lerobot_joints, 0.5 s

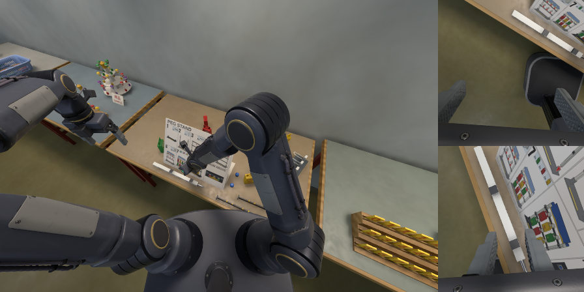R joints -51 54 -9 110 -26 1 23, 385 160 175, 28 41 -87, 74 -67 -8, 34. L joints 18 3 -2 93 -19 77 -17, 370 412 401, 0 0 -100, 0 -100 0, 110. Torso joints 567. Base. Head 0 54. Camera 45 2 831, 58 0 -81, 0 -100 0
{"right_j1.pos": -51.4, "right_j2.pos": 54.5, "right_j3.pos": -9.5, "right_j4.pos": 109.7, "right_j5.pos": -26.1, "right_j6.pos": 1.5, "right_j7.pos": 23.1, "right_grip.pos": 31, "left_j1.pos": 18.0, "left_j2.pos": 3.1, "left_j3.pos": -2.0, "left_j4.pos": 93.0, "left_j5.pos": -19.2, "left_j6.pos": 77.4, "left_j7.pos": -16.9, "left_grip.pos": 100, "t1.pos": 567.4, "forward.pos": 0.0, "left.pos": 0.0, "turn_left.pos": 0.0, "pan.pos": 0.1, "tilt.pos": 54.4}

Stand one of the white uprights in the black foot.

{"right_j1.pos": -51.5, "right_j2.pos": 75.8, "right_j3.pos": -15.3, "right_j4.pos": 104.3, "right_j5.pos": -29.7, "right_j6.pos": -25.9, "right_j7.pos": 13.4, "right_grip.pos": 31, "left_j1.pos": 18.0, "left_j2.pos": 3.0, "left_j3.pos": -2.0, "left_j4.pos": 93.1, "left_j5.pos": -19.1, "left_j6.pos": 77.5, "left_j7.pos": -16.8, "left_grip.pos": 100, "t1.pos": 567.5, "forward.pos": 0.1, "left.pos": 0.2, "turn_left.pos": 0.0, "pan.pos": 0.2, "tilt.pos": 54.4}
